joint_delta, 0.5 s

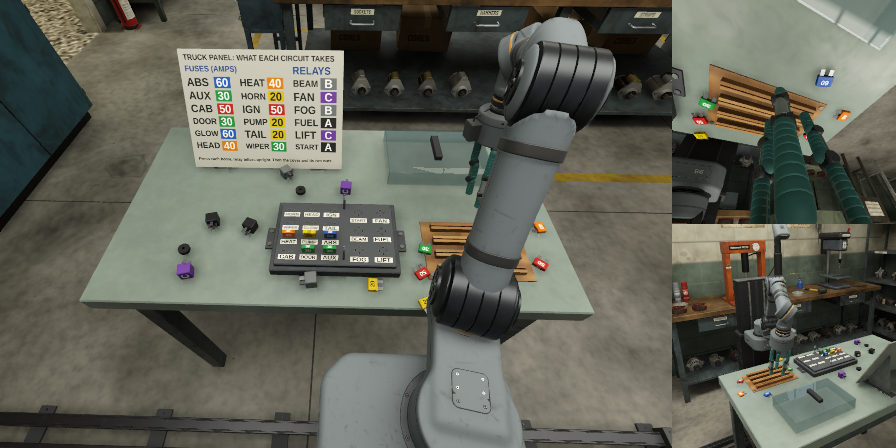R joints 10 7 26 88 -35 94 -108, 516 -152 91, -23 -5 -97, 89 -42 -19, 46. Torso joints 621. Base. Head 2 54. Camera 13 171 646, 59 2 -81, 3 -100 0

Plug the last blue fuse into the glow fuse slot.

R601451541490549387090500 B500500500 E499500
